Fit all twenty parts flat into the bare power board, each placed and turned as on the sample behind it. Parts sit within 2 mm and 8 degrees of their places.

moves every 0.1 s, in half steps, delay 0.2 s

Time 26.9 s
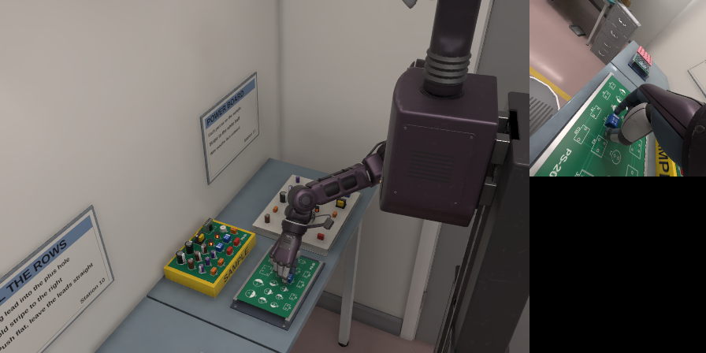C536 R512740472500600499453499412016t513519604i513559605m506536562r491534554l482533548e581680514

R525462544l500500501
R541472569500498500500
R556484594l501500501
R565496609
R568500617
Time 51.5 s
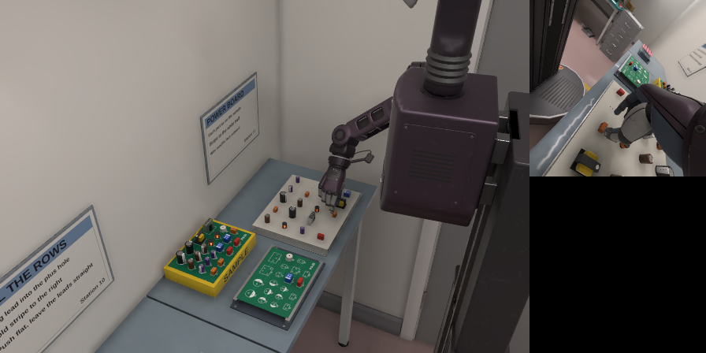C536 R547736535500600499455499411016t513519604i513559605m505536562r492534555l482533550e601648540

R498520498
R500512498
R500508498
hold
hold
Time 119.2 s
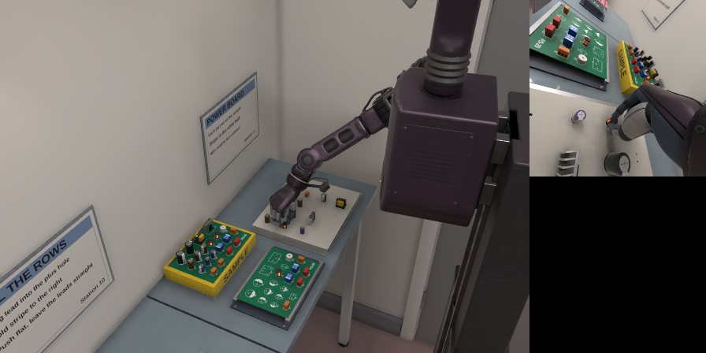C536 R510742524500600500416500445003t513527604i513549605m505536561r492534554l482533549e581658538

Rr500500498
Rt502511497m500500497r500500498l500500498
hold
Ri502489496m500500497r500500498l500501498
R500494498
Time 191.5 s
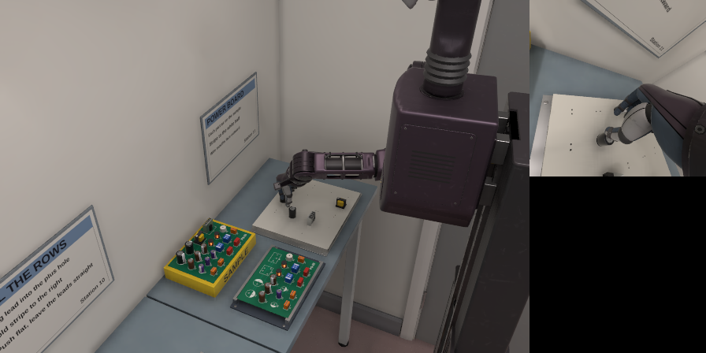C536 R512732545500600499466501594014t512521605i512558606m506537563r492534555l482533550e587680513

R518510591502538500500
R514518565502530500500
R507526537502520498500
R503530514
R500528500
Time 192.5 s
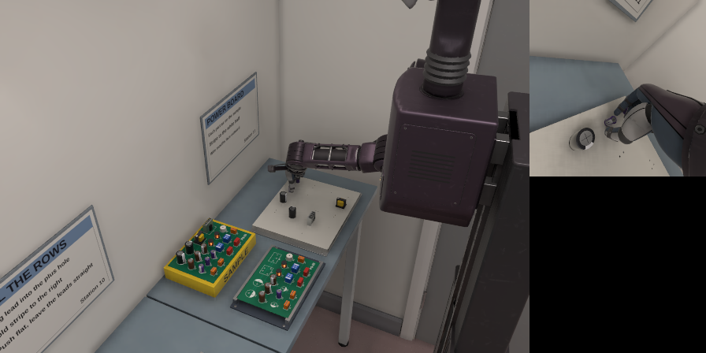C536 R517740567500600500495500600014t512521605i512558606m506537563r492534555l482533550e578679515

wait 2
Rt500505500i500493500
hold
Rt500505500i501493500
Rt500505500i501493500
Rt500504500i501493500
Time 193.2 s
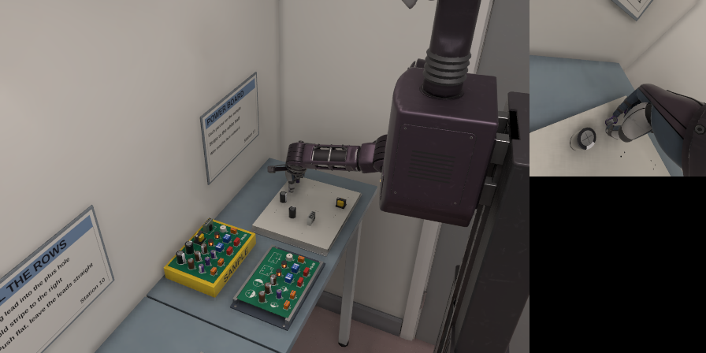C536 R516741567500600500495500600007t512525605i513552606m506537563r492534555l482533550e578679515

Ri500496499
Rt501504498i501493497m500500499
Rt501509497i502489496m500500497r500500498l501500498
Rt501513496i502487495
Rt501513496m500500497r500500497
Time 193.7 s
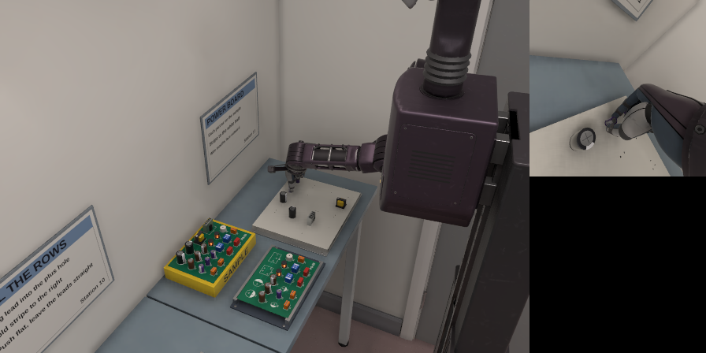C536 R517741567501600500495500600004t512526605i513548606m506537562r492534555l482533550e578679515

Ri502487495m500500497l500500498
Rr500500498
Rm500500497r500500498l500500498
hold
Rm500500497r500500498l501501498
hold
R500494498m500500498r500500498l500500498
R500490498
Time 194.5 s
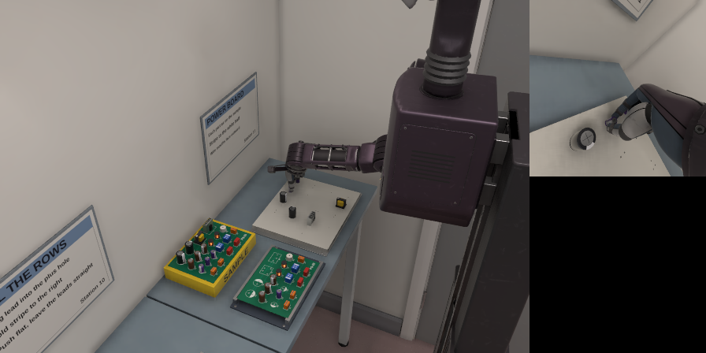C536 R517741567501600500495500600002t512527604i513548606m506537556r492533551l482533546e578679515

R500482498m500501498r500501498l500500499
R500476498
R500462498
R498452496500498500500
R497456484500488500500
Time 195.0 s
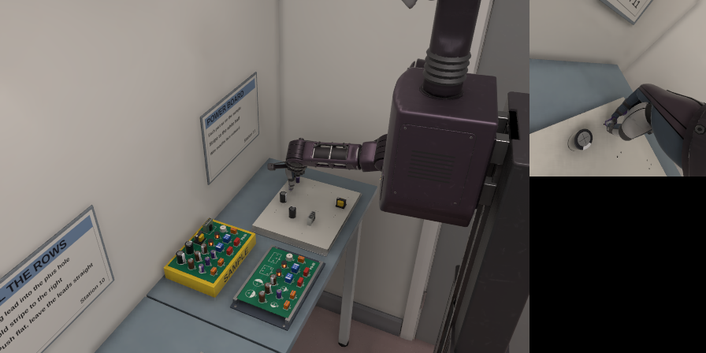C536 R517738567500600500495500600003t512527604i513548606m506538553r492534548l482534544e579679515

R498466468500478500500r499501499l500501499
R496478440500466500500
R492486413500456500500e550496497
R489494391500450500500e549498493
R488498383500450500500e543500489
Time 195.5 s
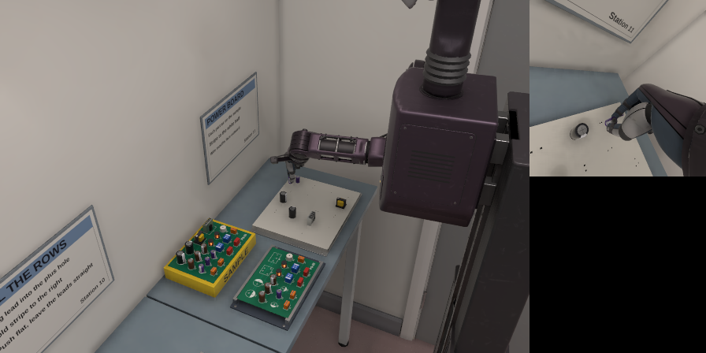C536 R516729561500600500481500598003t512527604i513548606m506538553r491535547l482535543e585678517

R489500375498452500500e535504482
R489500375498452500500e527504484
R489500375500452500500e519504483
R487500375500450500500
R487500375498450500500
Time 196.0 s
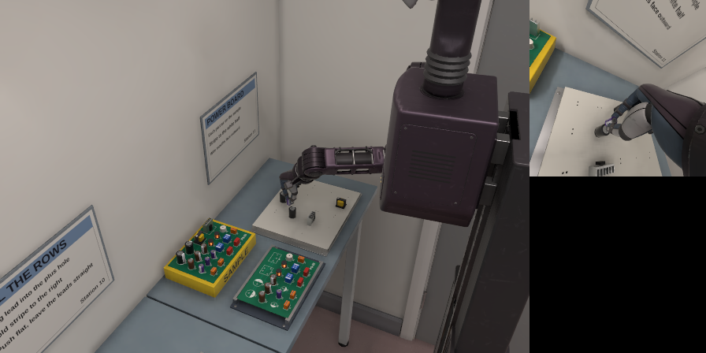C536 R514728532500600500443500582003t512527604i513548606m506538553r491535547l482535543e595678513

R489502375498450500500
R489502375498452500500
R488500377500452500500
R486498377500452500500e479512485
R486500377498450500500
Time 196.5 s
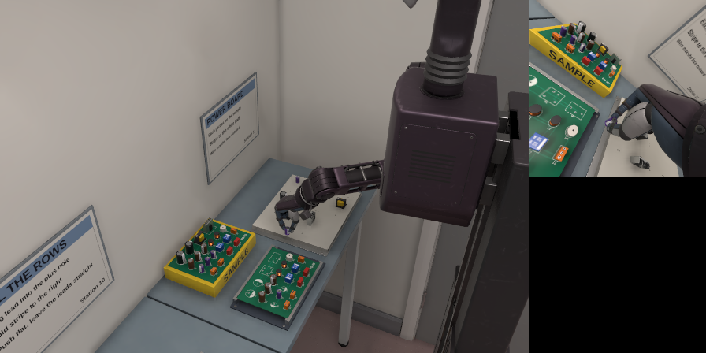C536 R511728501500600500414500550003t512527604i513548606m506538553r491535547l482535543e596681508

R488504389498450500500
R489510401498452500500
R493518425500460500500
R495524450500468500500
R498530474500480500500
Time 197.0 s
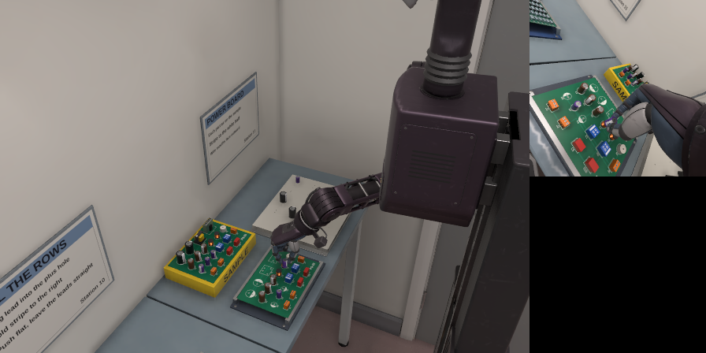C536 R508729472500600501401500510003t512527604i513548606m506538553r491535547l482535543e590684504

R499532490
R498526498
R500518498
R500512500
R500508500
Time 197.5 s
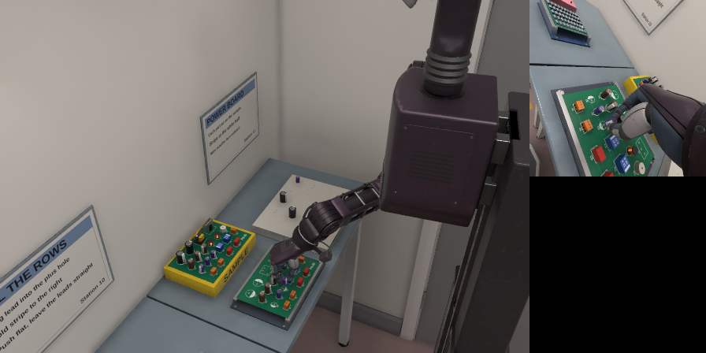C536 R508736465500600501400500495003t512527604i513548606m506538553r491535547l482535543e588685503

hold
hold
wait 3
R496504498498502498500
R494508498496502494500
R498508498
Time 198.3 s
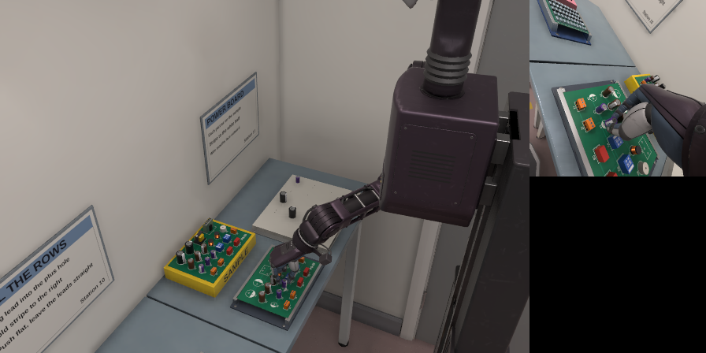C536 R508737465500600501400500495003t512527604i513548606m506538553r491535547l482535543e588685502

R502504498
R502502500
R498502502
R496502502
R494502498
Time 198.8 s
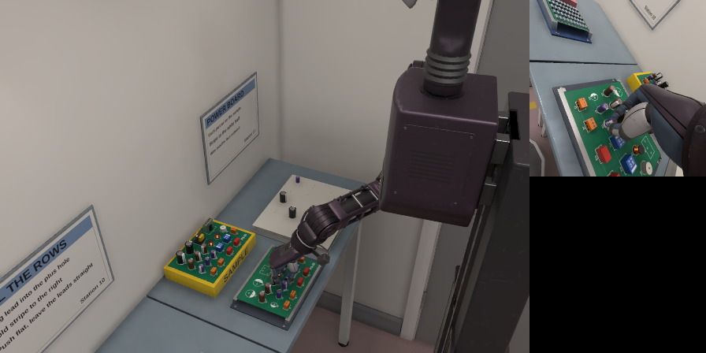C536 R508738465503600499400503496003t512527604i513548606m506538553r491535547l482535543e587685502

R496502496
R500502496t502513496i502488496r500501500
hold
R502500500
hold
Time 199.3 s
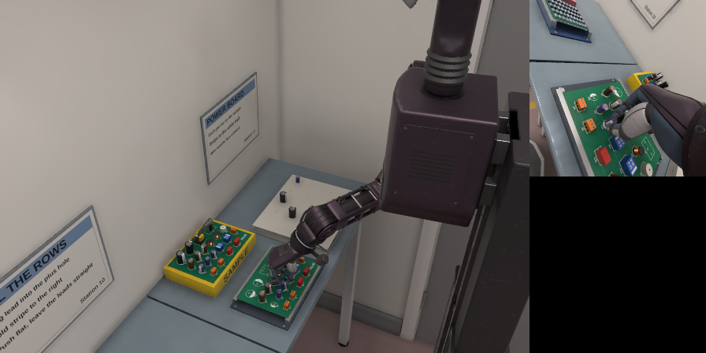C536 R507739465503600499400503496003t512527604i513548606m506538553r491535547l482535543e586685502

R498502500
hold
R498500498
hold
hold
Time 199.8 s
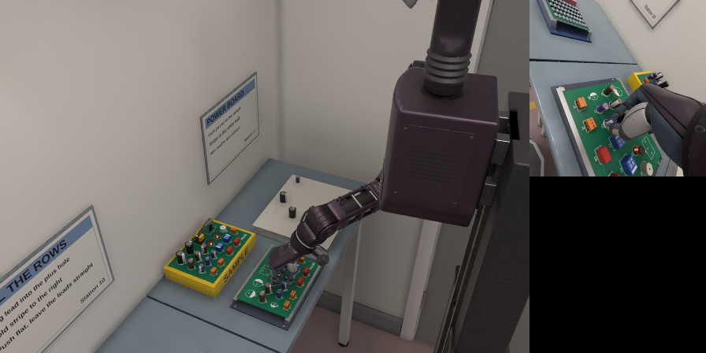C536 R507739466503600499400503496003t513528604i513548606m506538553r491536547l482535543e586685502

hold
R500504498498498502500
R500506498498496504500
R502506500498498504500
R500502500
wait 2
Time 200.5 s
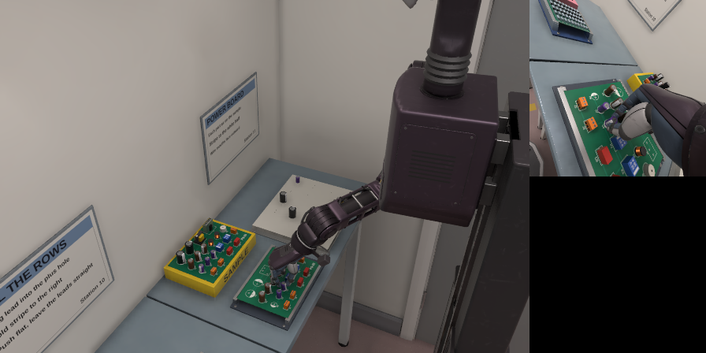C536 R507740465501600498400501494003t513528604i513548606m506538553r491536547l482535543e587685503

Rt501506498i501493498
Rt500501500i500499500
Rt500498500i500502500
Rt500496500i500504500
Rt500493500i499509499m500500502r500500501l500500501
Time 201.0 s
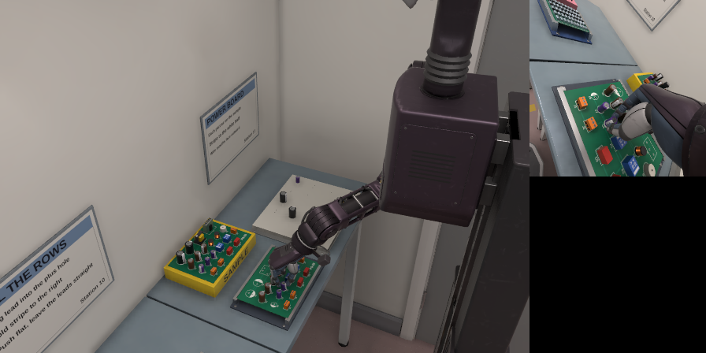C536 R507740465501600497400500494004t512527604i513549606m506538553r491536547l482535543e587685503

Ri499507499m500499505r500497503l501498502
Rt500499500i499504499m500499504r500498505l500498504
R500500498m500499506r500499503l500499503
R500498498i500499500m500500503r500500502l500500502
R502492498m499501503r500500502l500501503
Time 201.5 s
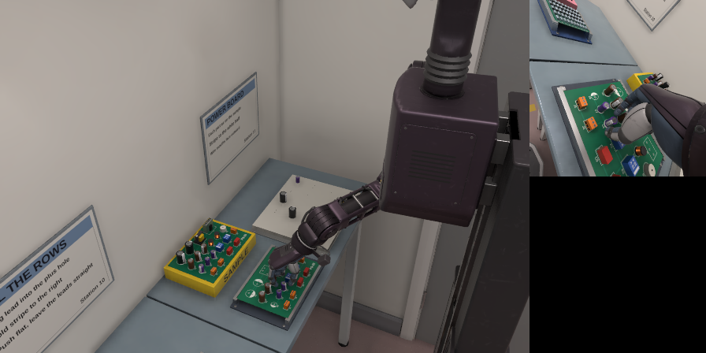C536 R507740466501600497400500494013t512521604i512557605m506537557r492534551l482533546e587685503

R502486498t500501500m499500502
R502478498r500500502l500500501
R500480500r500500502l500500501
R500488500m500500502
Rr500500502
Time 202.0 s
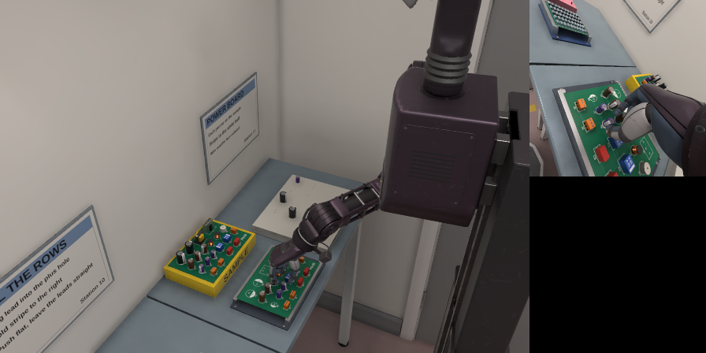C536 R508737465501600497400500494011t513523604i512556605m505537561r492534553l482534549e588684503

hold
Rl501499501
R500498500t500494500i500506500
R505488510500504500500t500491500i500508500
R514480527500508500500e516488523
R530480552500514500500i500504500e535478539
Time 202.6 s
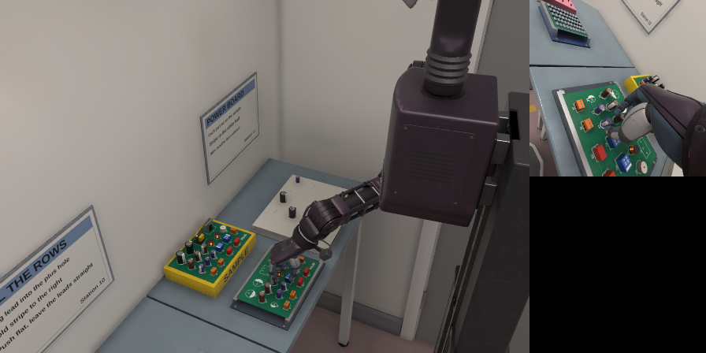C536 R508735466501600497400500495015t512520605i513559605m505537563r492533556l482533550e588684504

R543486575502516500500
R554494596502518500500
R561498606502518500500
R563500611500520500500
R563500611502520500500
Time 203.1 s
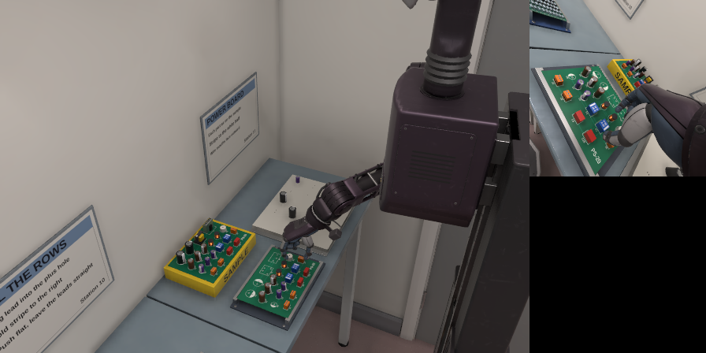C536 R518732483500600498400500507024t512514604i513564605m505537563r492533556l482533550e598678513

R562500613502518500500
R563500611502518498500e545420551
R564500613502520498500
R562500613502520500500
R562500613502518500500
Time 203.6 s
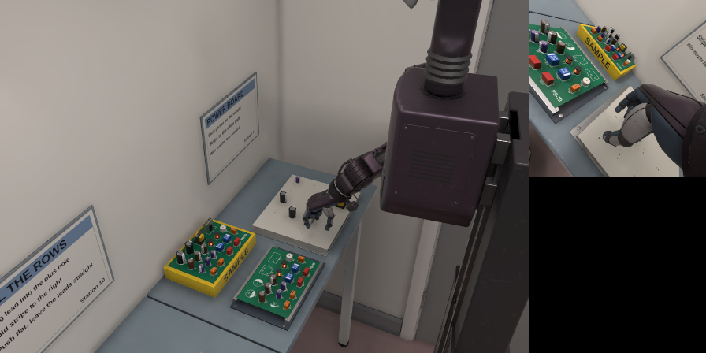C536 R534732512500600499403500523024t512514604i513564605m505537563r492533556l482533550e612660527

R561500608502518500500
R557504602502518498500
R550512590502518498500
R537522567502516498500
R525528544502514500500
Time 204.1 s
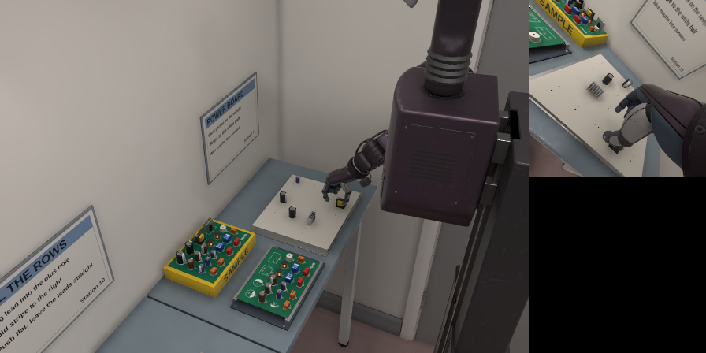C536 R549732539500600499408500539024t512514604i513564605m505537563r492533556l482533550e620644533

R511528521
R502524506
R498518500
R498512498
hold
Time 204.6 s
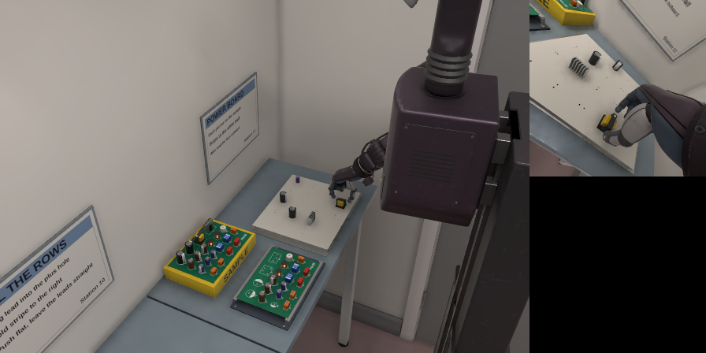C536 R554739548500600500411500545024t512514604i513564605m505537563r492533556l482533550e621646531

hold
hold
Rt500506500i500495500
hold
Ri500495500
Rt500504500i500495500
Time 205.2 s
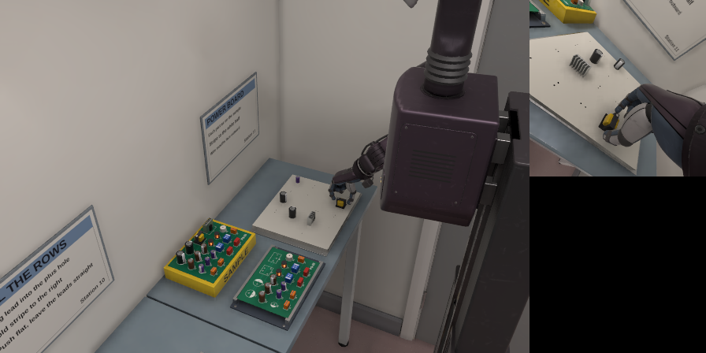C536 R554740548500600500411500545020t512517604i513562605m505537563r492533556l482533550e621648531

Rt500504500i500495500
Rt500504500i500497500
Rt500503499i500495499m500500499
Rt501508498i501491498m500500498r500500498l500500498
Rt501512497i502487496m500500497
Rr500500497l501500498
Rt501513497i501487497m500500497l501500498
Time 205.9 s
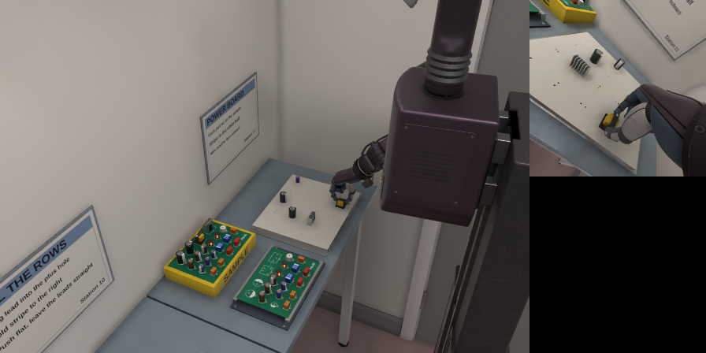C536 R554740548500600500411500545014t513521604i513558606m505537562r492533555l482533550e621648531

Ri501488497r500500498
Rm500500497r500500498l500500498
hold
Rm500500497r500500498l500500498
hold
